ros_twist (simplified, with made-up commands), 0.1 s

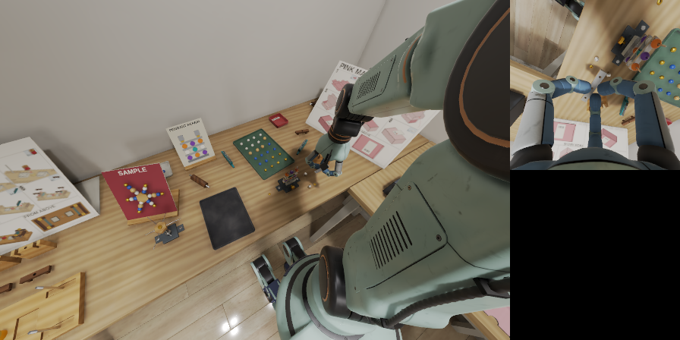R 237 -183 129, 1 0 -100, 100 1 1, 11, tips 0 -15 133, 10 7 132, -11 7 132. Base. Head -28 55. Camera 44 176 605, 51 -27 -82, -47 -88 0

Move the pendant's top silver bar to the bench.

twist: {linear: {x: -0.086, y: -0.116, z: -0.090}, angular: {x: 0.00, y: 0.00, z: 0.00}}
gripper: {position: 0.008}
thumb: {thumb_x: 0.000, thumb_y: 0.000, thumb_z: 0.000}
index: {index_x: 0.000, index_y: 0.000, index_z: 0.000}
middle: {middle_x: 0.000, middle_y: 0.000, middle_z: 0.000}
cmd_vel: {linear: {x: 0.000, y: 0.000}, angular: {z: 0.00}}
head: {pan: 0.00, tilt: 0.00}
